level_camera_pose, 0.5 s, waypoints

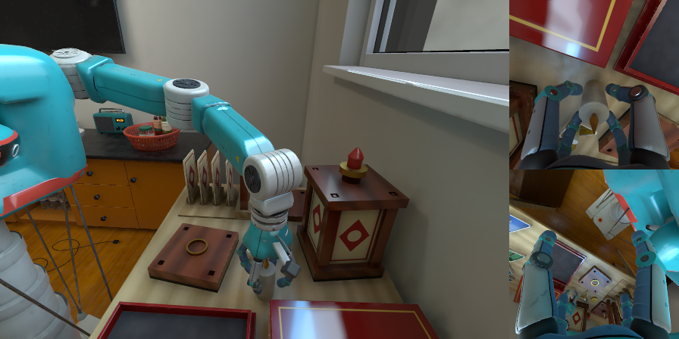R -376 85 255, 0 100 0, 25 0 97, 126, tips 0 -73 123, 72 0 123, 0 72 123, -72 0 123. L 28 375 325, -1 100 0, -45 0 -89, 49, tips 0 31 123, 31 0 123, 0 -31 123, -31 0 123. Base. Camera 427, 1 43 90, 100 -2 0
R406521314500600500525500597126t500500500i500500500m500500500r500500500 L507594331499600500455500411049t500500500i500500500m500500500r500500500 B500500500

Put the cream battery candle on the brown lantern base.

L507594331500600500455500411040t500495500i496500500m500503500r504500500
